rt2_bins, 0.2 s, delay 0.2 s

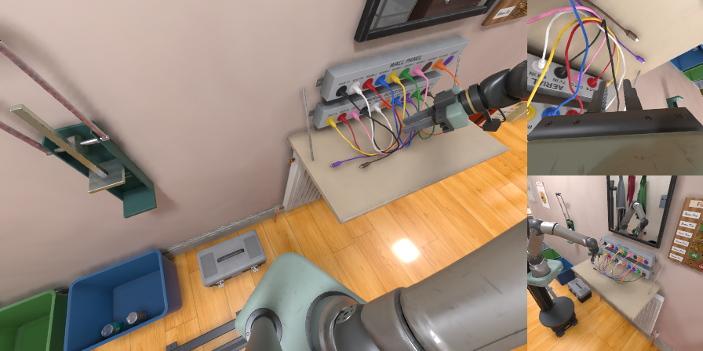R 582 102 1059, -11 57 -81, -98 -22 -3, 25. Camera -12 190 1475, 42 31 -85, 59 -81 0

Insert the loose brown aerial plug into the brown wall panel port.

0 110 113 109 132 131 156 196
